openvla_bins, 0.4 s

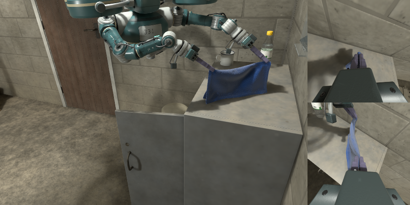R 255 -150 990, 84 49 24, 8 32 -94, 3. L 520 -197 1040, 72 69 -3, -21 17 -96, 4. Camera 1435, -7 -87 -49

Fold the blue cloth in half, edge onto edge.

139 136 86 77 131 118 0 118 111 132 95 102 118 17
